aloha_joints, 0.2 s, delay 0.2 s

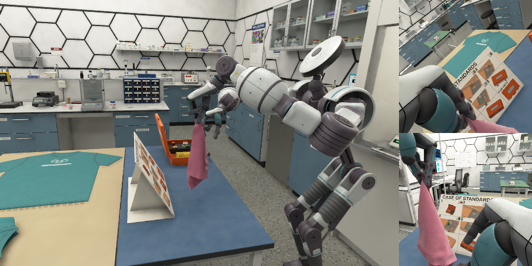R joints 114 41 -86 118 46 -46 93, 717 88 1077, 7 61 -79, 96 16 21, 23, tips 21 28 153, 22 88 155, 8 55 93. L joints 115 53 -62 100 72 -83 32, 795 255 1190, 1 -1 -100, -98 22 -1, 0, tips 14 -59 150, 32 -57 153, 9 -56 79. Torso joints 423. Base. Camera 903 1322 1445, -10 -95 -28, -99 10 3
[2.010, 0.922, -1.084, 1.751, 1.264, -1.456, 0.552, 0.00, 0.014, -0.059, 0.150, 0.032, -0.057, 0.153, 0.009, -0.056, 0.079, 1.996, 0.723, -1.504, 2.062, 0.796, -0.808, 1.618, 0.19, 0.021, 0.028, 0.153, 0.022, 0.088, 0.155, 0.008, 0.055, 0.093, 0.423, 0.000, 0.000, 0.000]

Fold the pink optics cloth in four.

[2.013, 0.921, -1.083, 1.751, 1.264, -1.458, 0.552, 0.00, 0.023, -0.069, 0.146, 0.029, -0.044, 0.147, 0.009, -0.056, 0.079, 1.763, 0.751, -1.402, 2.121, 0.501, -0.811, 1.975, 0.15, 0.021, 0.031, 0.153, 0.022, 0.085, 0.154, 0.008, 0.055, 0.093, 0.421, 0.000, 0.000, 0.000]
